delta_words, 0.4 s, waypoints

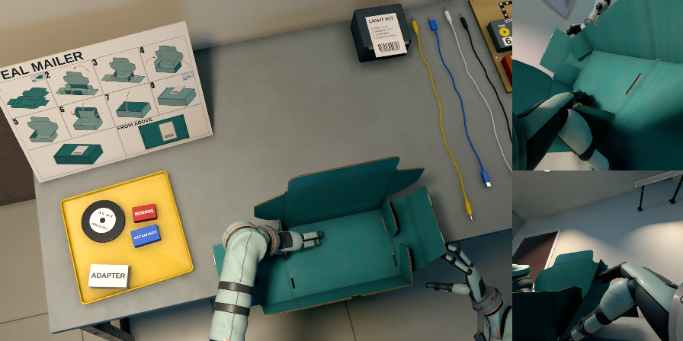R 377 1283 261, -92 18 34, 6 -80 59, 81, tips 13 -11 103, 17 89 104, 3 90 105. L 68 1346 326, -2 98 19, -98 2 -19, 81, tips 13 31 89, 18 -110 90, 3 -111 91. Base. Camera 2143, 0 94 35, 100 0 0

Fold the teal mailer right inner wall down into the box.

R left 41 up 20 near 4 tipnear 8 ccw 3 tipleft 11t499501500i501502500m500500501 L left 1 down 10 near 2 tipnear 1t506493505i500502502m503506503 B500500500
